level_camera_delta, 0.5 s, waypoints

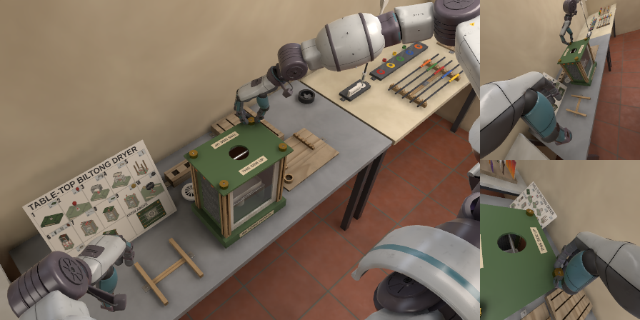R 36 943 1012, 1 100 0, -98 1 17, 14, tips 21 39 153, 34 76 154, 8 72 154. L -253 802 372, 0 100 0, -8 0 -100, 77, tips 21 -9 154, 30 -106 155, 6 -107 154. Base. Camera 1241, 0 75 66, 100 0 0

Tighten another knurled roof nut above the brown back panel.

R500501500500534499486t504525491i497486495m499487494 L500500500500499500500t500500500i500499500m500500500 B500500500
